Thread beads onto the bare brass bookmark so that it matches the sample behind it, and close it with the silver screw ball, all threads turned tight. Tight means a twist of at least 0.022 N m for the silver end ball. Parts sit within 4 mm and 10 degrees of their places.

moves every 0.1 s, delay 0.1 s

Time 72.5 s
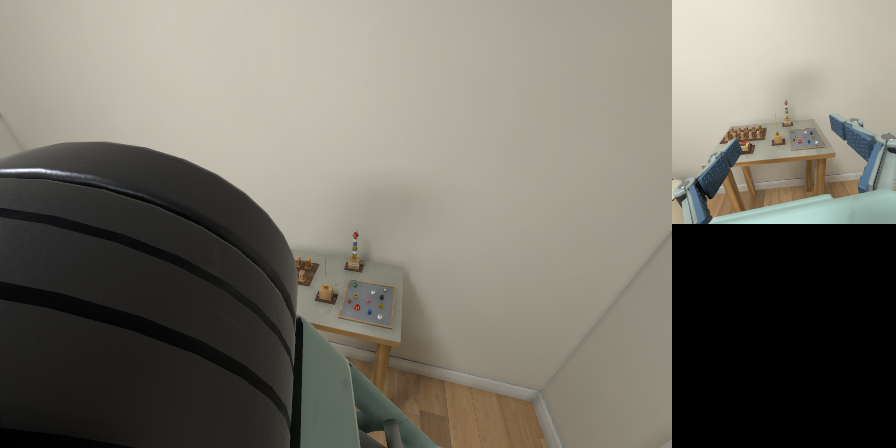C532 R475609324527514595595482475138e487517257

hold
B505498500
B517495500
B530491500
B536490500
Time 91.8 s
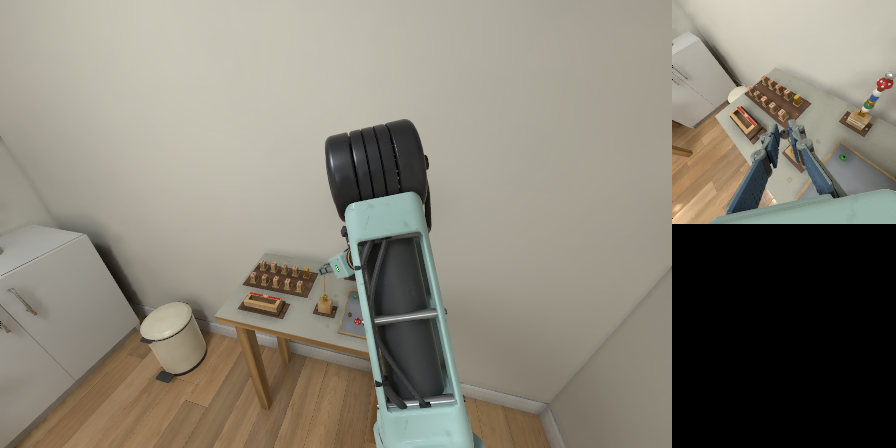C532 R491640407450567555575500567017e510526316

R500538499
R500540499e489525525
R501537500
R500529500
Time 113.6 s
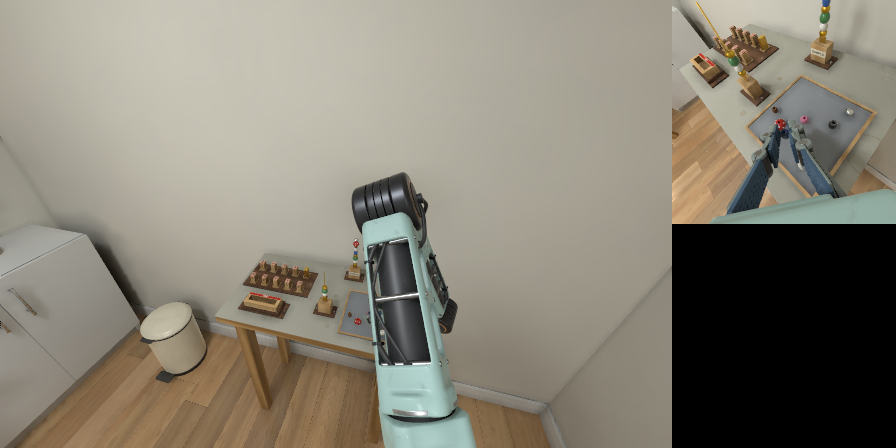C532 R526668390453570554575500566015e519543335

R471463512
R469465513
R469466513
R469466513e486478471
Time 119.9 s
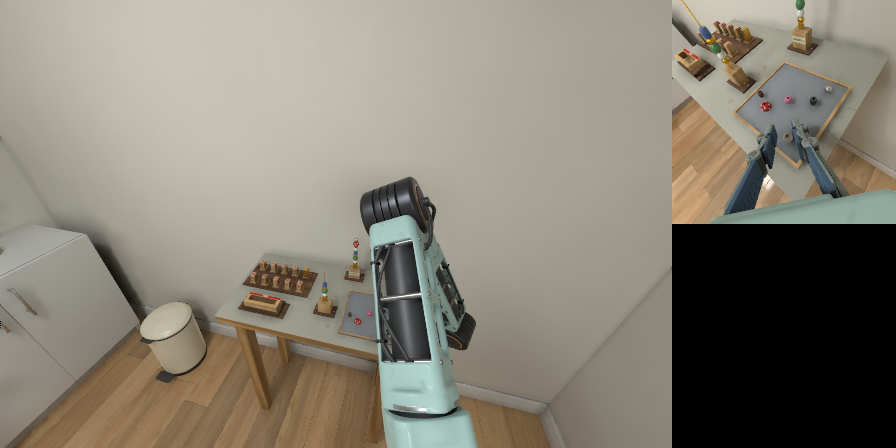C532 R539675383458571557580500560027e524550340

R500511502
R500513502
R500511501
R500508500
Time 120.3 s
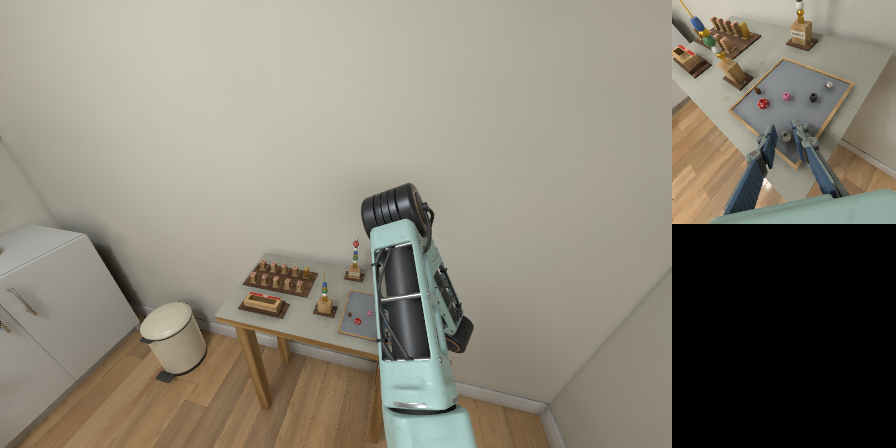C532 R539680383458571557580500560027e525554343

R500505500
R500502500
R500501500
hold
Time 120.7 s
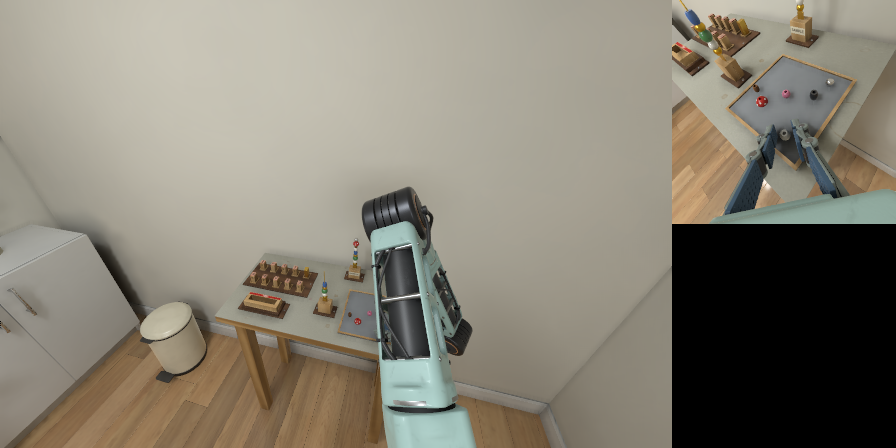C532 R539682383458571557580500560027e526556344

hold
R500500500500500500486
hold
hold
hold
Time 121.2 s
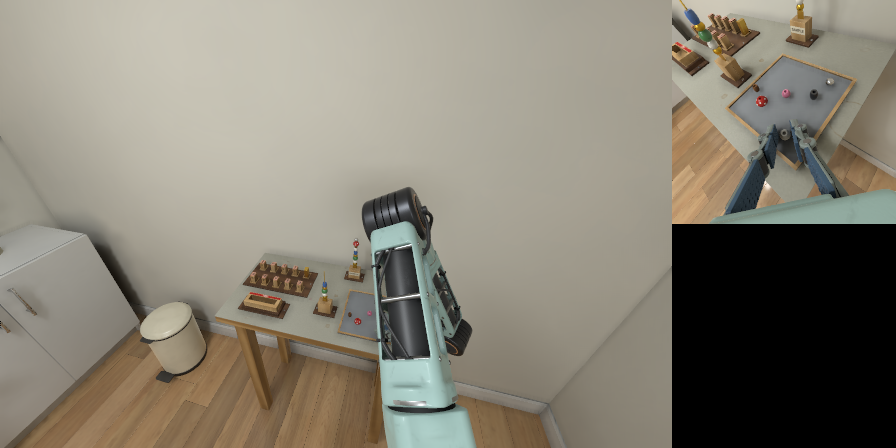C532 R539682383458571557580500560017e526556344

hold
hold
R499487501500500500496
R497473502
R488464505e485468479
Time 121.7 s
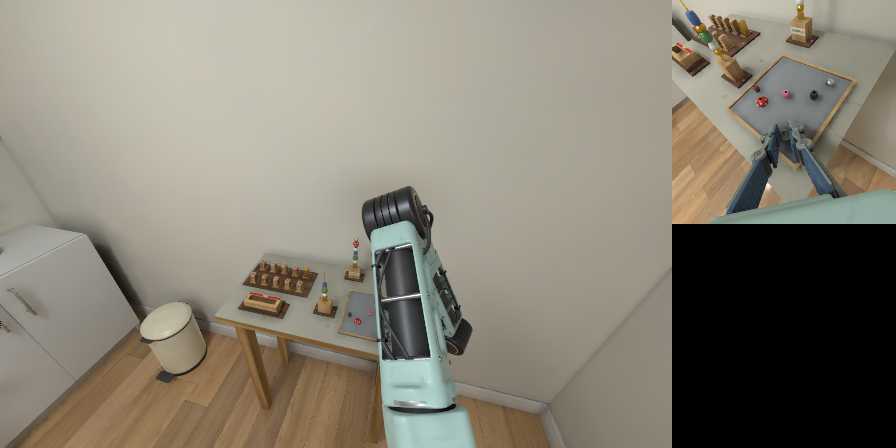C532 R539678383458571557580500559016e525550340

R476460510500498500500e479464474
R468462514e478466471
R464465516500498501500e479470471
R463467517500498501500
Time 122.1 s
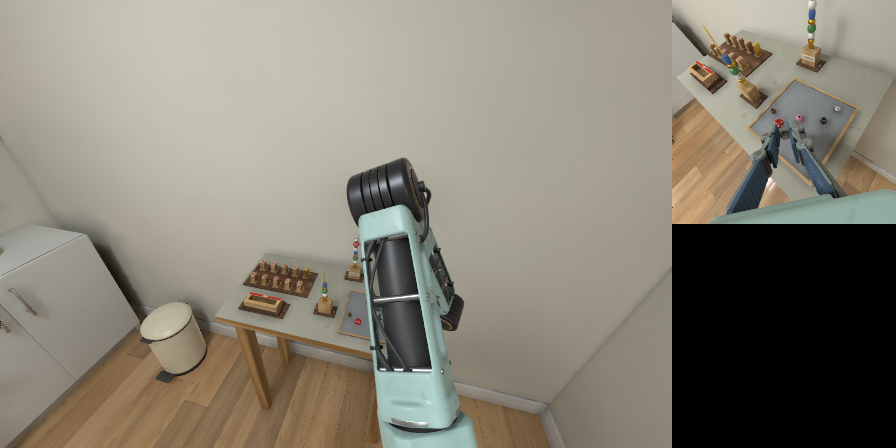C532 R528661388457571556579500561016e515535328

R462466518500497500500
R463467517500497500500
R463467516
R463467517501498501500
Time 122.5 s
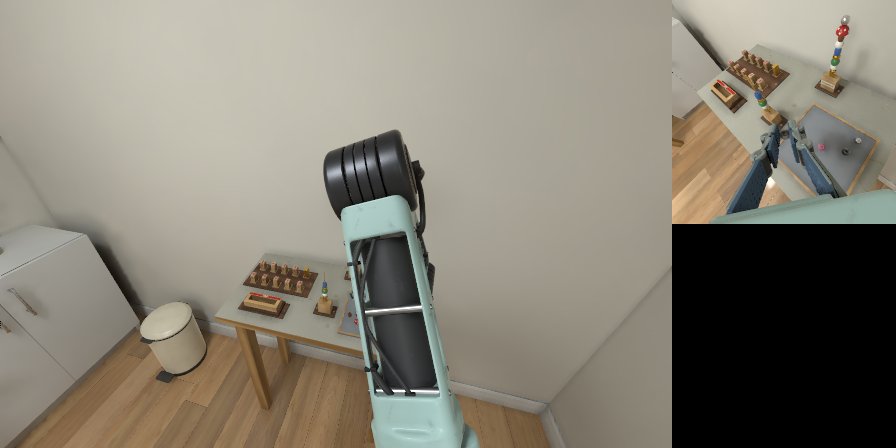C532 R511646396455571554577500564016e510525315

R465469516501497500500
R472476513
R481484508
R491491504500499501500
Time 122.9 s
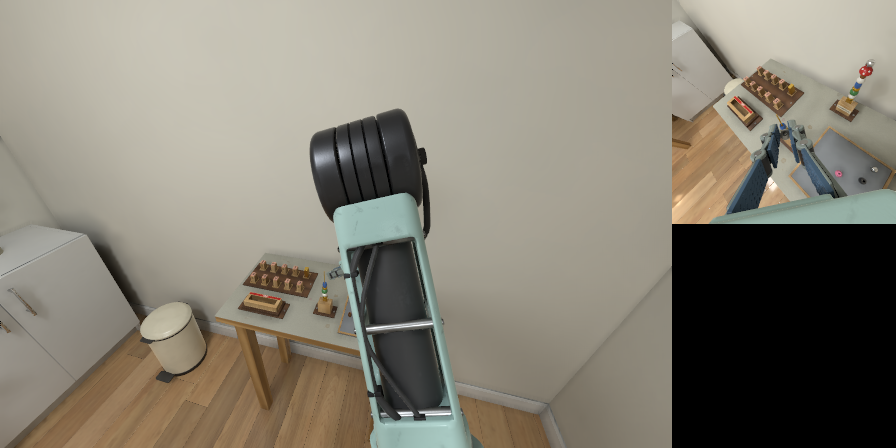C532 R497635401454571553575500566016e508521308

R497497502
hold
R500500500
hold
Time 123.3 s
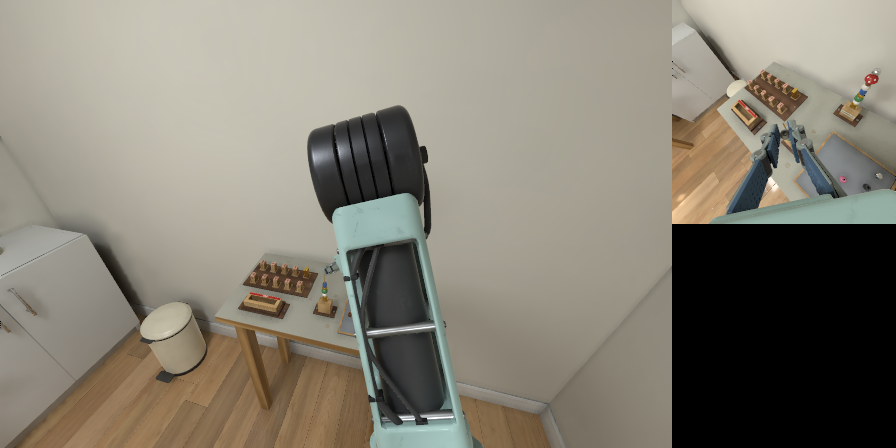C532 R496633402453571552575500567016e508521308

hold
R500500500
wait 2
R495500505496500497500
R490500511493500494500
R488501512
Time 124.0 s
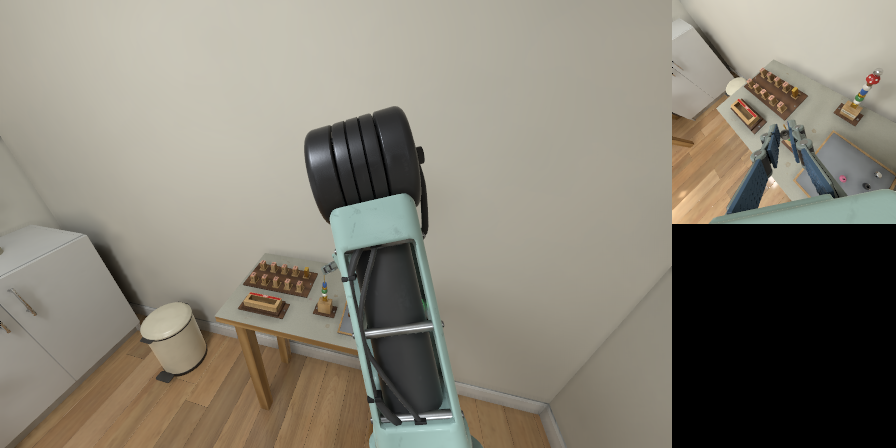C532 R494633404455574549575501567016e507521308

R490501510499501498500
R494501506
R497503503
R499506501
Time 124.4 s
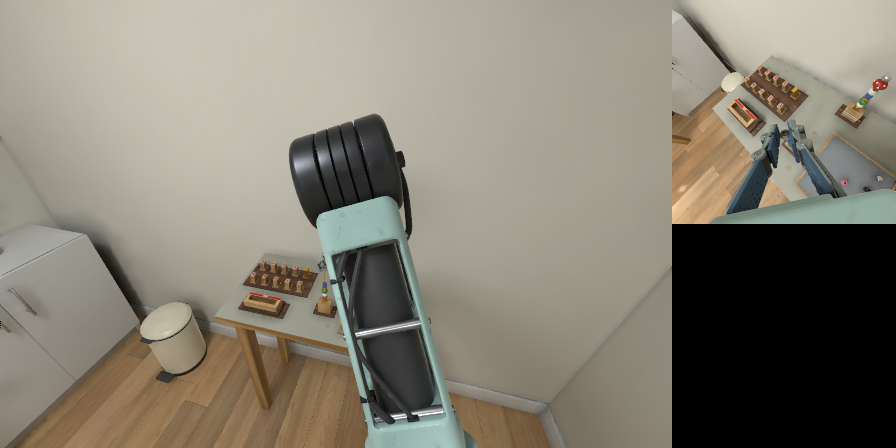C532 R490634407458577548575500566016e503523309

R501508500e496505505
R501516500
R500525500
R500527500
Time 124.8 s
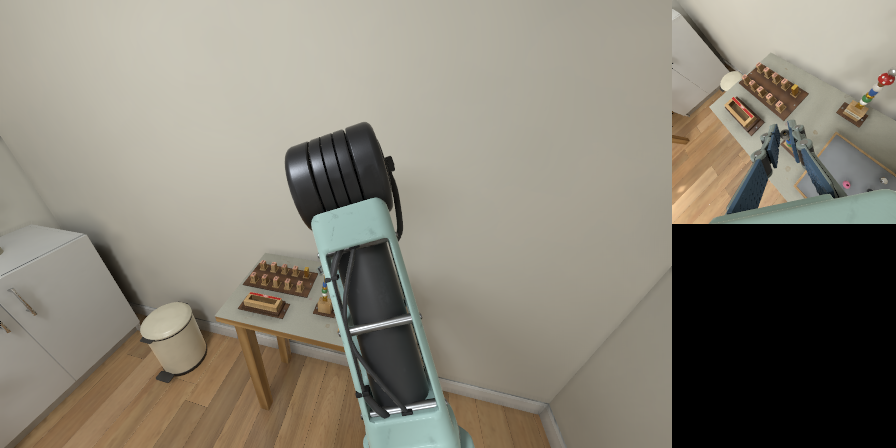C532 R491639408458577548575500566016e502525312

R500523500
R501513500
hold
hold
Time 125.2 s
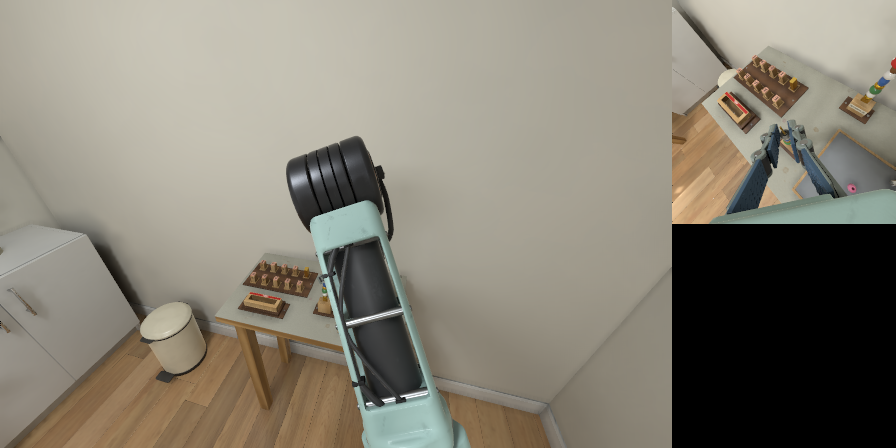C532 R491647408458577548575500566016e501530317

hold
R500500500500500500510
R500500500500500500508
hold
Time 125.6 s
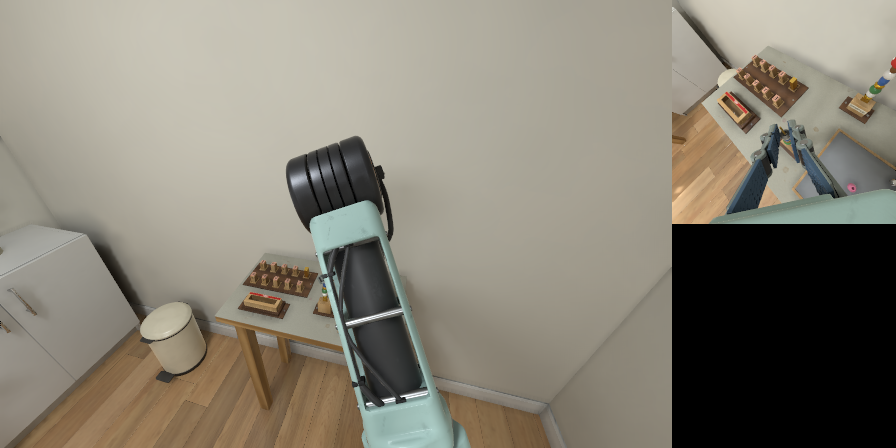C532 R491647408458577548575500566020e501530317

hold
hold
hold
R507498492
R516498484500499500497
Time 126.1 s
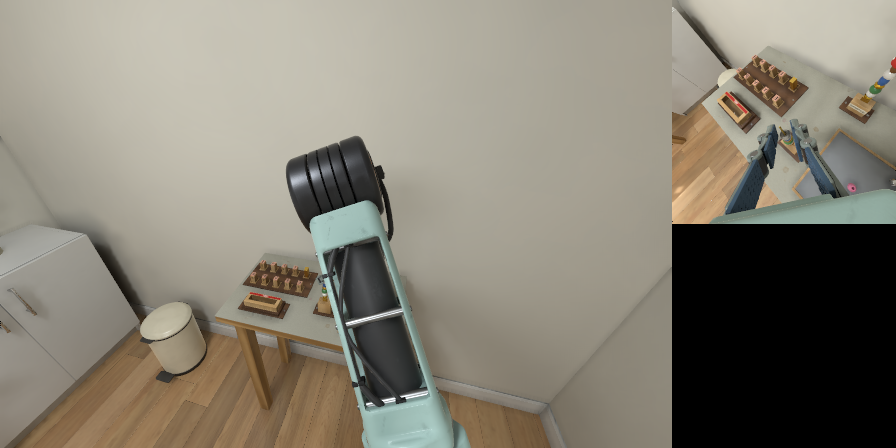C532 R491647407458577548575500566025e501530317

R527507483501500501500
R533521488502500502500
R530534494503500503500e507523530
R524541498504500504500e506533537
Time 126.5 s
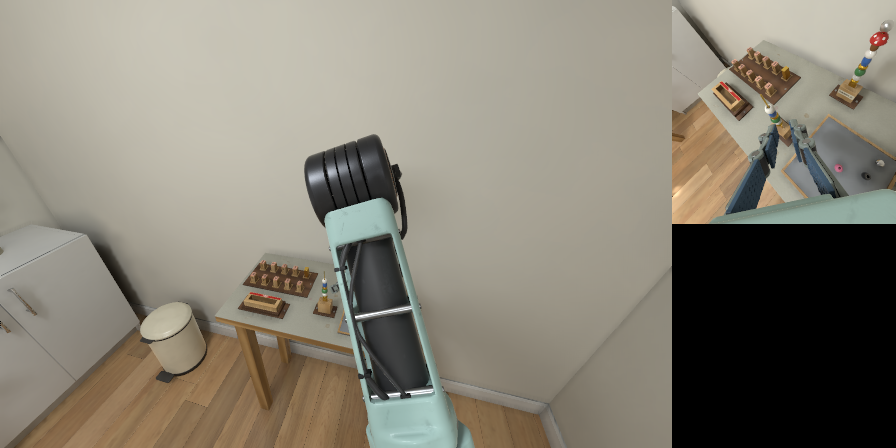C532 R504655401456574550575500566022e506533323

R520543499504500504500e509537538
R519541499504500503500e511538534
R514532499504500502500e509531525
R508521499502500502500e507521516
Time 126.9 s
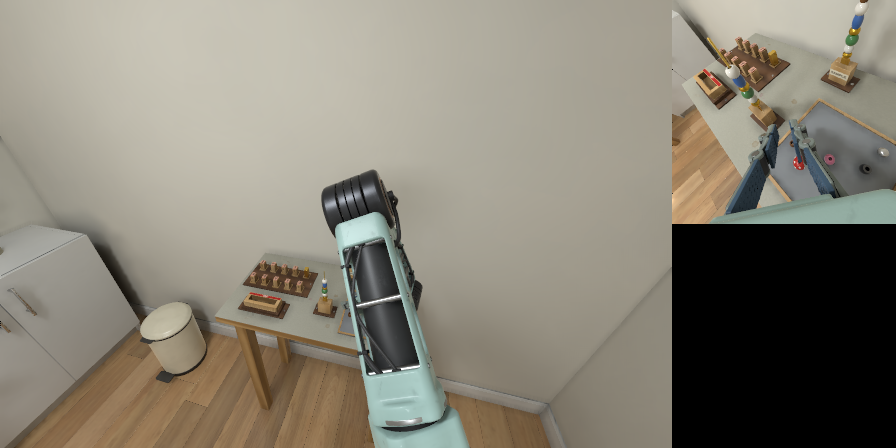C532 R512672401452569554575500566022e510548337

R504511499501500501500
R502505500
hold
hold
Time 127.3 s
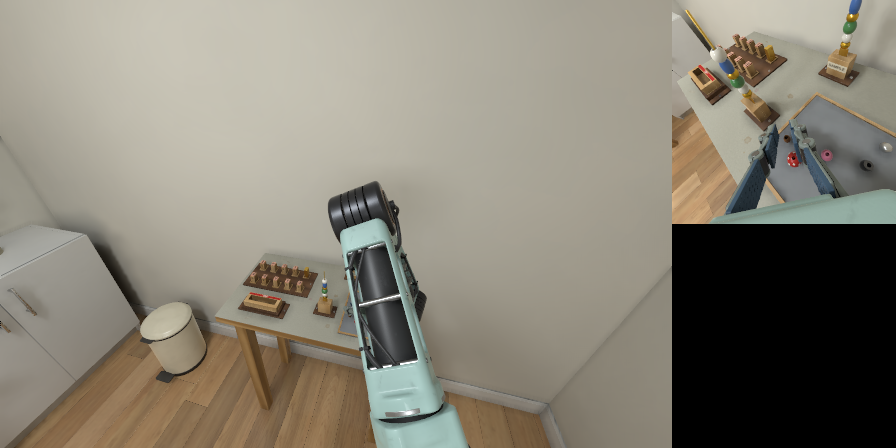C532 R513675401451568555575500566022e511552340

hold
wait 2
R500505500
R499511500
R499513500
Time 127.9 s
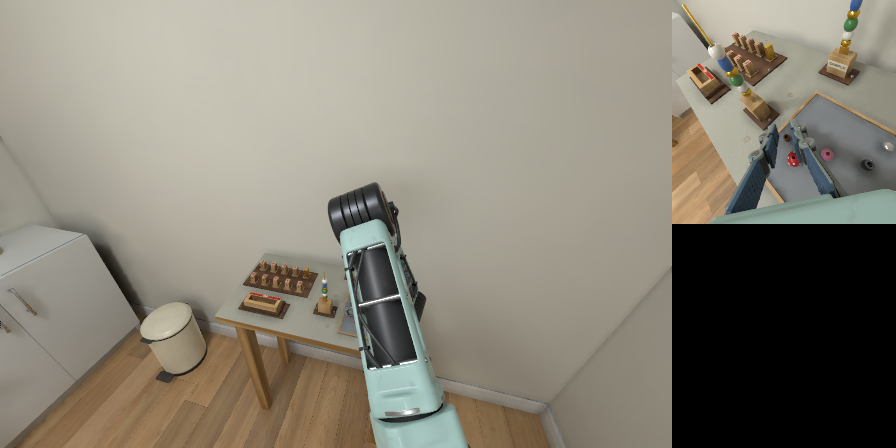C532 R513678401451568555575500567022e511554341

R499511500
R500508500
R500505500
hold
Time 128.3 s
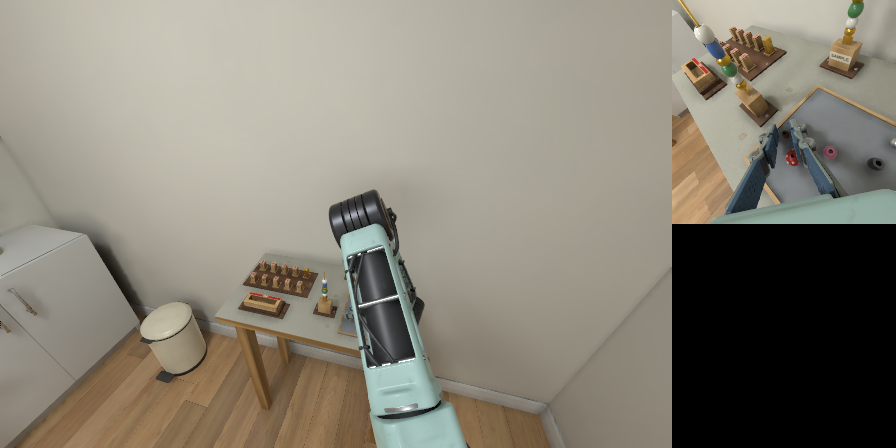C532 R513681401451568555575500567022e511556342

R500501500
R500501500500500500488
hold
hold
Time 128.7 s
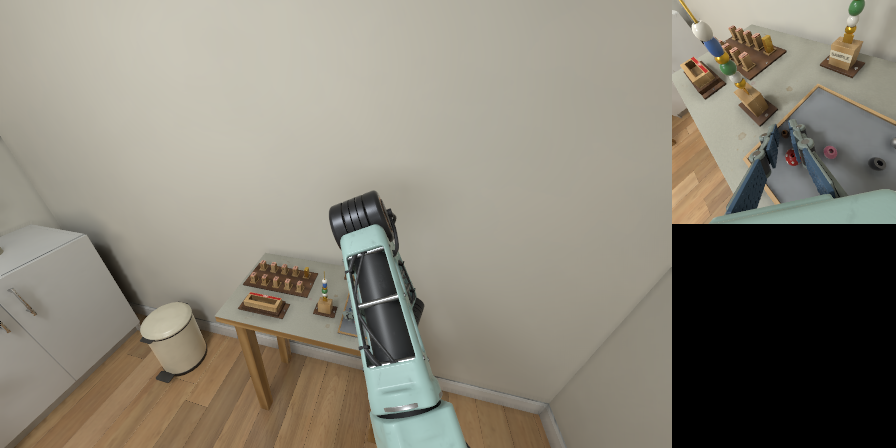C532 R513682401451568555575500567015e511557343

R500500500500500500496
hold
hold
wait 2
R500489500
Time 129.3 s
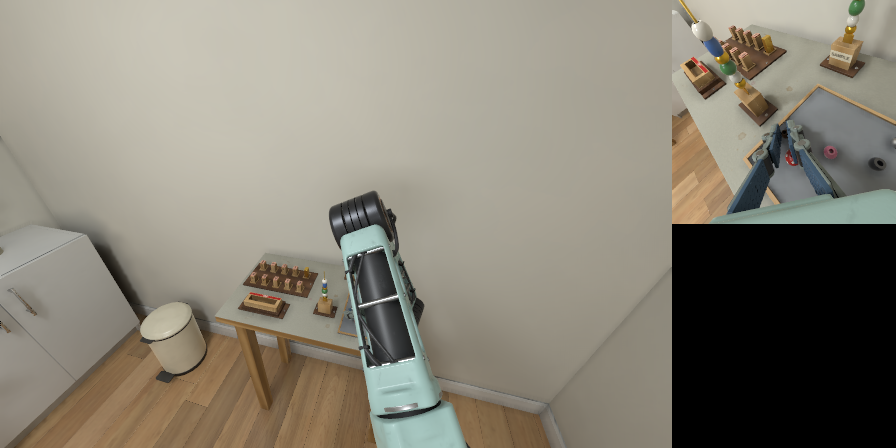C532 R513682401451568555575500567012e512557343

R499476500
R495464500
R490457501e492464474
R485456501
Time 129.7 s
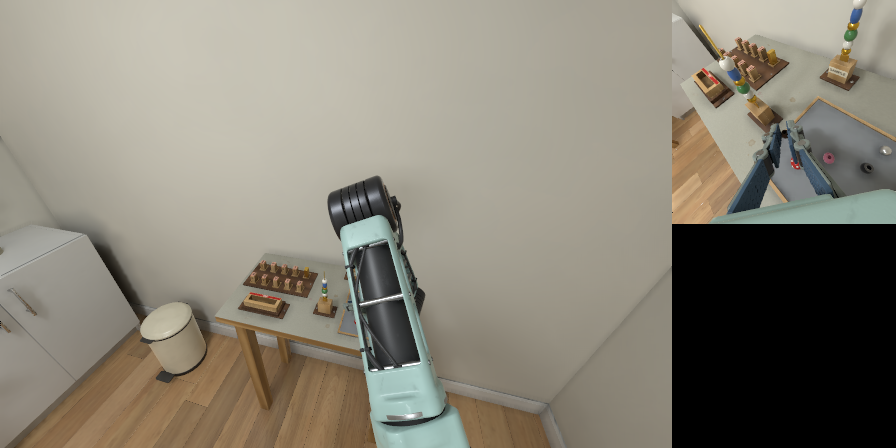C532 R511667401451568555575500566012e510544335

R482456501
R480456501
R480456501
R481457502
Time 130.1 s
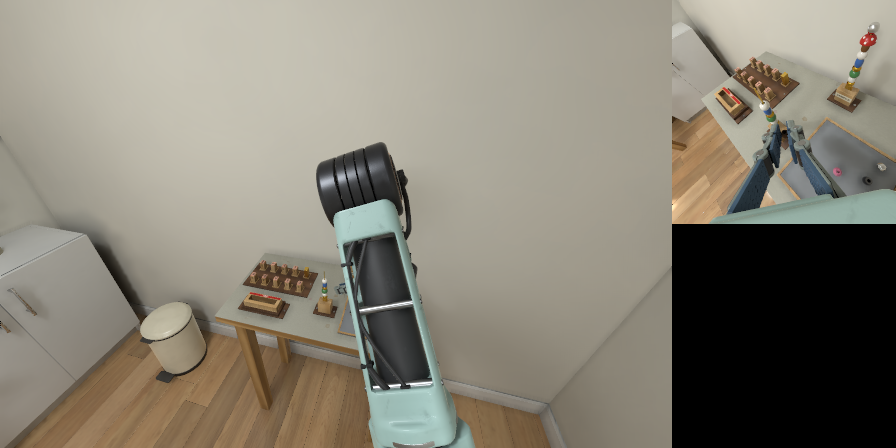C532 R502648401451568555575500566012e508529319

R482461502
R486470501
R490480501
R495490501e497496492
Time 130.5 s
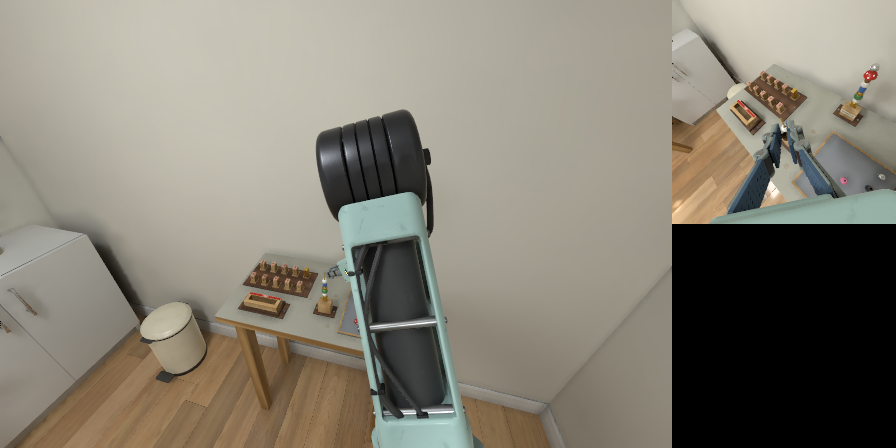C532 R497635401451568555575500567011e509522310

R498496500
R499499500
hold
hold
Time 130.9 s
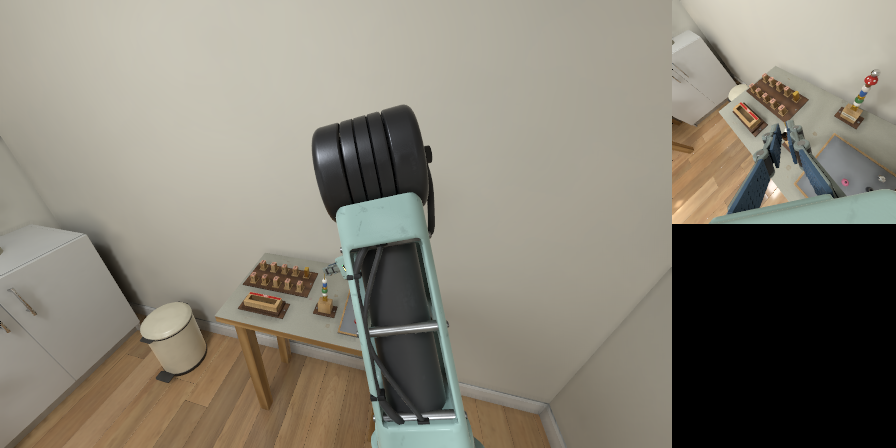C532 R496633401451568555575500567011e509521308

hold
hold
R494500507495500496500
R488500514492500493500
R486500516494500495500
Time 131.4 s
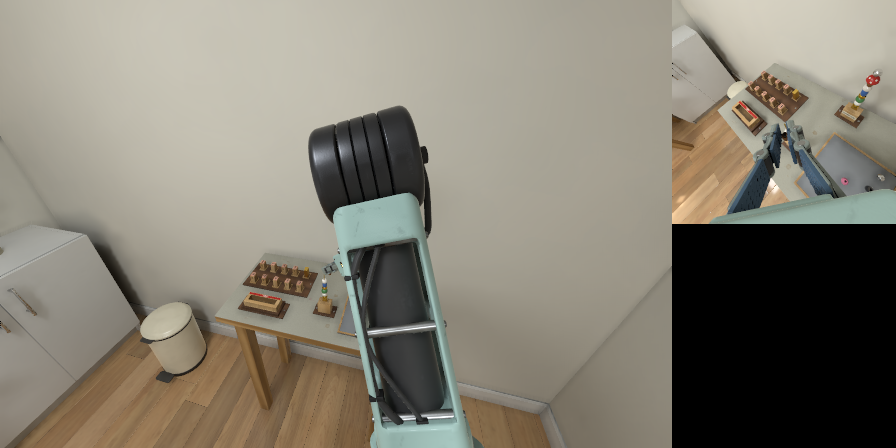C532 R493633404455573550574500567011e506521308

R490501513
R494501509
R497503504
R499505501
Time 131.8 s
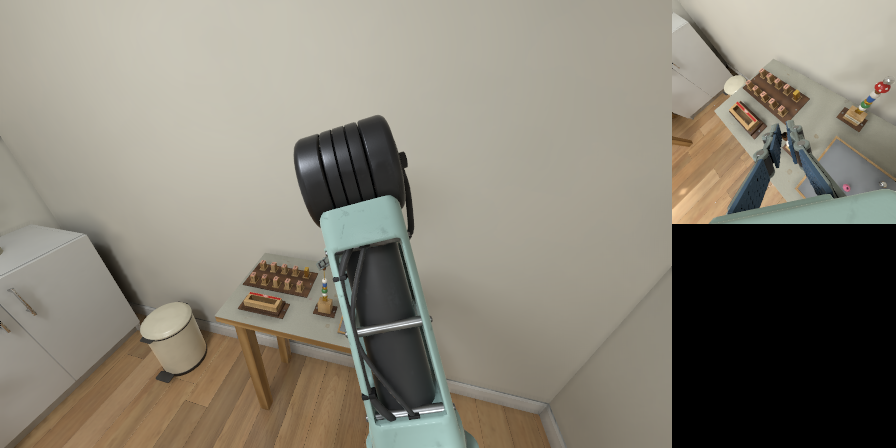C532 R490634408456575549574501567011e504524310

R501507500
R501513500
R500518500
R500519500
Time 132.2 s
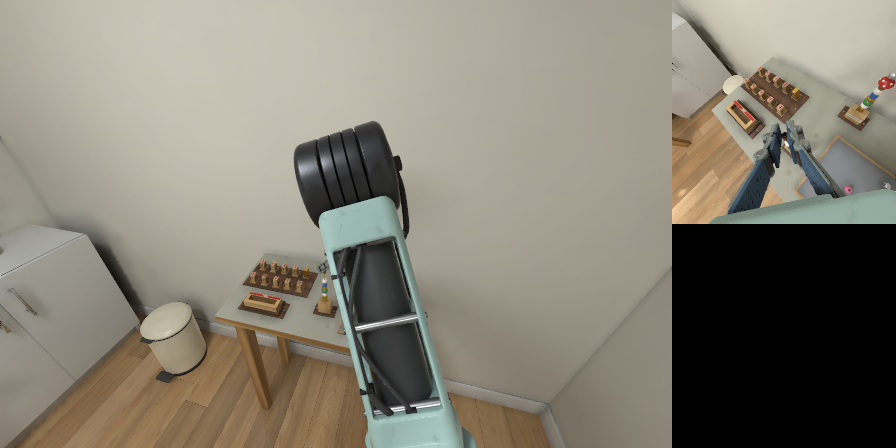C532 R490638408456575549575501567011e504525312

R500515499
R500508499
R500502500
R500501500500500499500
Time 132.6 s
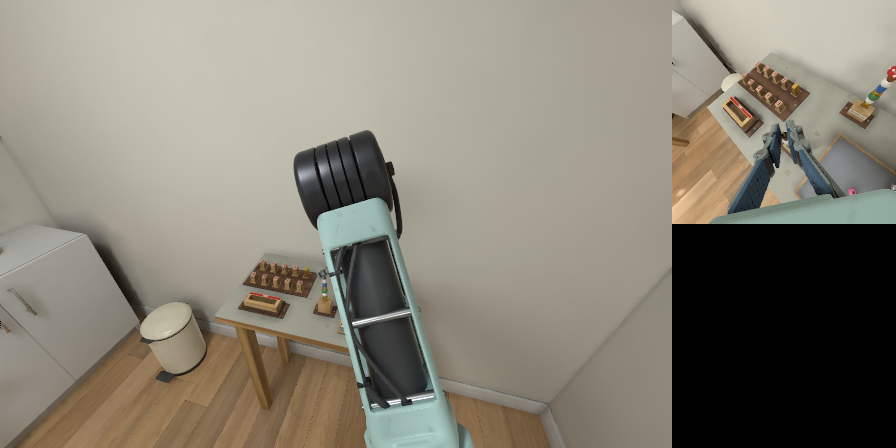C532 R490643408456575549575501567011e503528316

hold
hold
R500499500500500500522
hold
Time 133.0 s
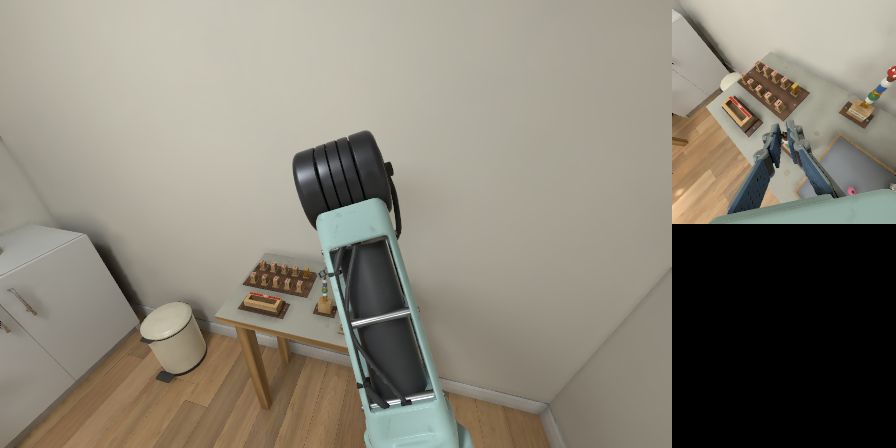C532 R490643408456575549575500567011e503528316

hold
hold
hold
hold
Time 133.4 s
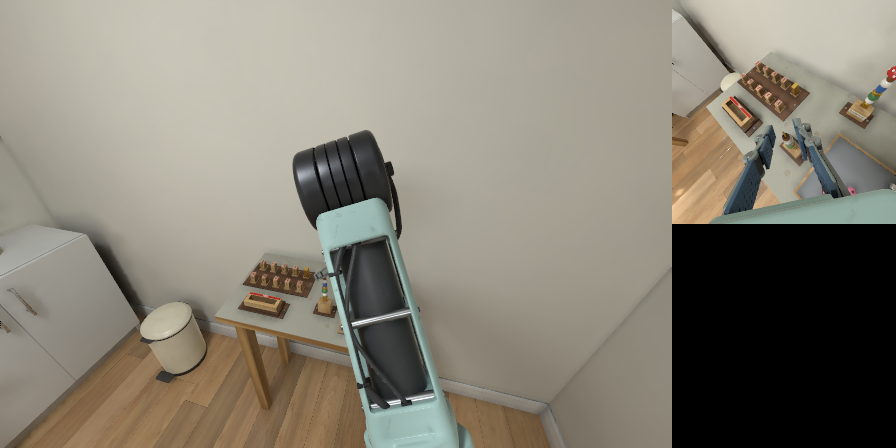C532 R490643408456575549575500567033e503528316

hold
hold
R509498491
R519496481
R529497477496499496500
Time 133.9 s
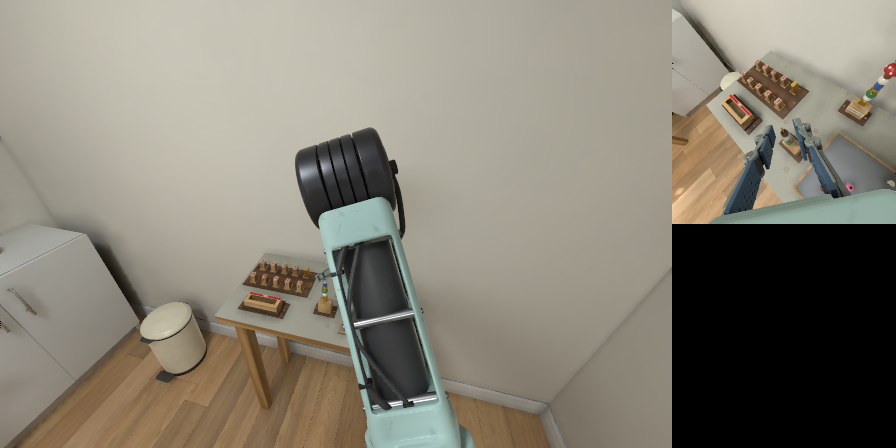C532 R494643404456575549575500567033e505526314

R534503477490497491500e502495494
R536514481487496489500e495504504
R534524486487496488500
R526528492487497487500
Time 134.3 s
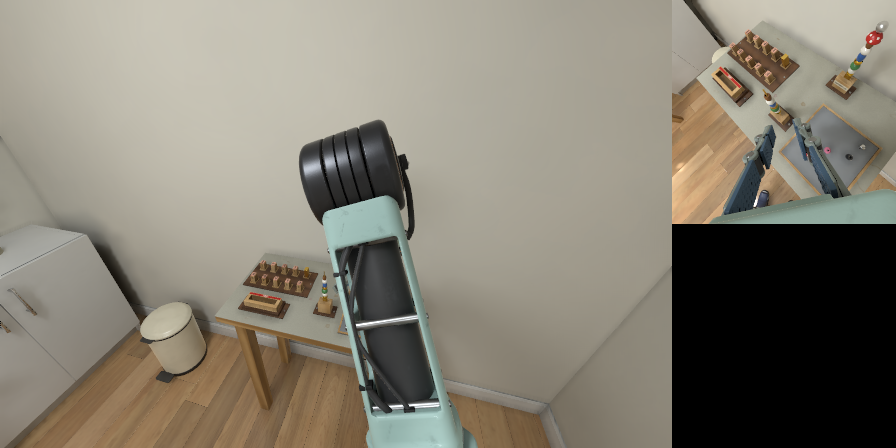C532 R507646397465586536572500570033e505525313

R518529496487496486500
R512531499487496486500
R510533501488497487500
R509536501489496487500
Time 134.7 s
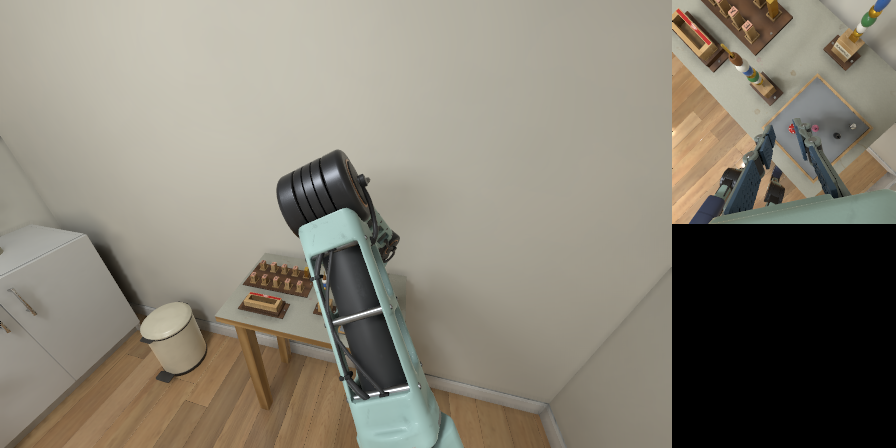C532 R515662395484598514567500574033e495539324

R509537502489496487500
R507530502491497490500
R504521501494498493500
R502510501
